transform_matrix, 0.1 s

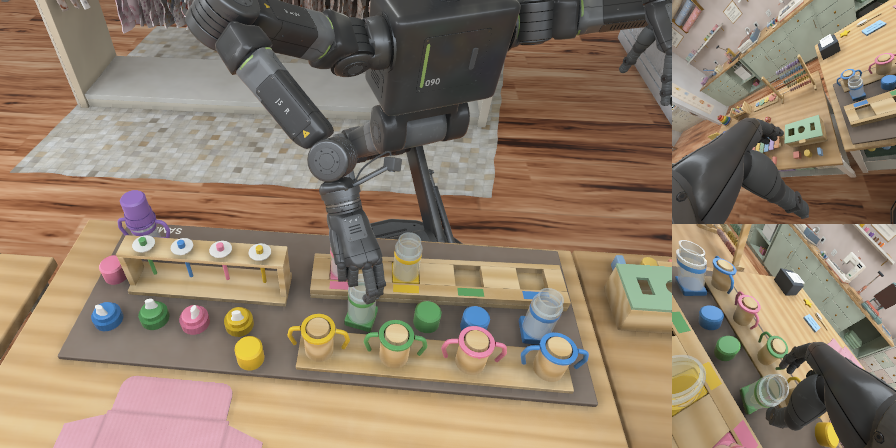R 489 -344 134, 0 0 -100, 100 7 0, 60, tips 15 9 124, 24 84 125, 6 84 125, -10 40 66, -22 39 60. L 374 244 351, 0 0 -100, -100 0 0, 96, tips 15 12 123, 21 -106 124, 4 -106 125, -13 -107 122, -28 -104 102. Base. Camera 1028 -556 855, -67 20 -71, 30 95 -1
right matrix: -0.066 0.998 -0.001 0.489 0.998 0.066 -0.004 -0.344 -0.004 -0.001 -1.000 0.134; gripper: 0.060; thumb: 0.015 0.009 0.124; index: 0.024 0.084 0.125; middle: 0.006 0.084 0.125; ring: -0.010 0.040 0.066; little: -0.022 0.039 0.060
left matrix: 0.001 -1.000 -0.002 0.374 -1.000 -0.001 0.000 0.244 0.000 0.002 -1.000 0.351; gripper: 0.096; thumb: 0.015 0.012 0.123; index: 0.021 -0.106 0.124; middle: 0.004 -0.106 0.125; ring: -0.013 -0.107 0.122; little: -0.028 -0.104 0.102
base: 0.000 0.000 0.000

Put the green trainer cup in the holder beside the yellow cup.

right matrix: -0.065 0.998 0.000 0.490 0.998 0.065 -0.003 -0.343 -0.003 0.000 -1.000 0.106; index: 0.024 0.085 0.125
left matrix: 0.001 -1.000 -0.003 0.374 -1.000 -0.001 0.001 0.244 -0.001 0.003 -1.000 0.351
